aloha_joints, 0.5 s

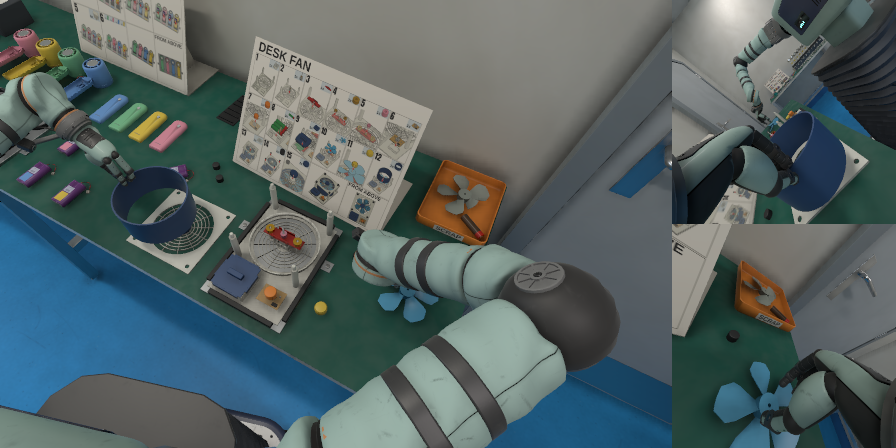R joints 106 74 -130 114 -147 77 -66, 475 -389 45, 0 1 -100, 50 -86 -1, 22, tips 13 15 105, 13 63 105, 6 37 62. L joints 62 50 -39 60 -97 113 54, 541 225 113, -8 -27 -96, 27 92 -28, 0, tips 13 -33 104, 18 -41 105, 4 -43 105. Torso joints 223. Base. Camera 127 -276 738, 54 7 -84, 19 -98 4
[1.089, 0.869, -0.685, 1.044, -1.700, 1.979, 0.941, 0.00, 0.013, -0.033, 0.104, 0.018, -0.041, 0.105, 0.004, -0.043, 0.105, 1.853, 1.291, -2.272, 1.987, -2.573, 1.340, -1.145, 0.28, 0.013, 0.015, 0.105, 0.013, 0.063, 0.105, 0.006, 0.037, 0.062, 0.223, 0.000, 0.000, 0.000]

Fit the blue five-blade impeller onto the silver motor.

[1.089, 0.869, -0.685, 1.043, -1.699, 1.980, 0.940, 0.00, 0.021, -0.070, 0.080, 0.014, -0.010, 0.081, 0.005, -0.026, 0.092, 1.849, 1.292, -2.276, 1.984, -2.586, 1.336, -1.142, 0.27, 0.013, 0.015, 0.105, 0.013, 0.063, 0.105, 0.006, 0.037, 0.061, 0.223, 0.000, 0.000, 0.000]
